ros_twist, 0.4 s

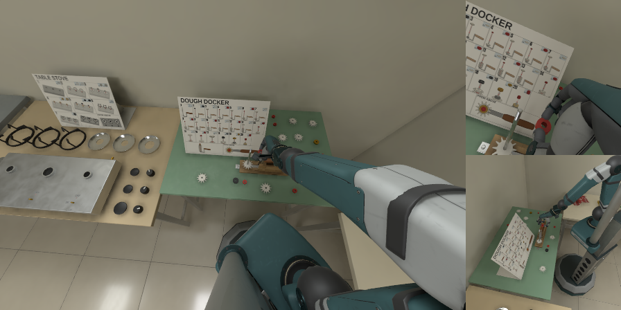R 268 386 199, -18 27 -95, 82 57 1, 9, tips 18 30 107, 18 62 108, 6 45 63. Base. Head 50 62. Camera -19 222 763, 30 36 -88, 76 -65 0

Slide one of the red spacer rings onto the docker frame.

twist: {linear: {x: -0.037, y: -0.008, z: 0.019}, angular: {x: 0.01, y: 0.01, z: 0.07}}
gripper: {position: 0.000}
thumb: {thumb_x: -0.001, thumb_y: -0.002, thumb_z: 0.002}
index: {index_x: 0.000, index_y: 0.000, index_z: 0.000}
middle: {middle_x: 0.000, middle_y: 0.000, middle_z: 0.000}
cmd_vel: {linear: {x: 0.000, y: 0.000}, angular: {z: 0.000}}
head: {pan: 0.00, tilt: 0.00}
